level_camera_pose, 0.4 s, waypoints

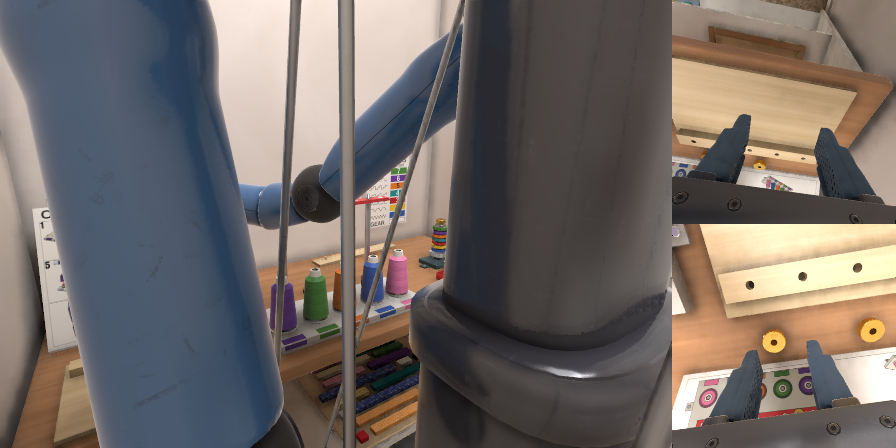R -316 347 724, 0 100 0, -83 0 -56, 44. L -303 305 454, -17 94 29, -85 0 -53, 64. Base. Camera 424, 0 25 97, 100 0 0
R421587431500600500417500444044 L424576363483594529415500447064 B500500500

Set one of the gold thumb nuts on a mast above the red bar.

R423595434500600500415500447044
